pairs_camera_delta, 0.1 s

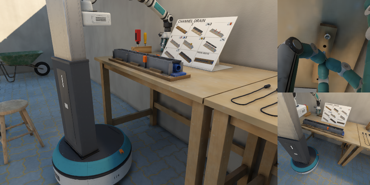R 256 -397 1659, 1 94 34, 96 8 -26, 5, tips 0 -10 132, 91 -30 144, 7 9 133, -7 8 133, -93 -30 143. Base. Camera 1100, -1 -94 -34

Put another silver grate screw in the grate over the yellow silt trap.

position x=-8 y=-29 z=-26 rotation rx=+0.0 ry=+0.2 rz=+0.2 grip=-5 thumb thumb_x=+0 thumb_y=+5 thumb_z=-4 index index_x=-2 index_y=+1 index_z=+1 middle middle_x=-3 middle_y=-4 middle_z=-4 ring ring_x=+4 ring_y=-4 ring_z=-3 little little_x=+5 little_y=+2 little_z=+2 | base forward=+0 left=+0 turn_left=+0.0
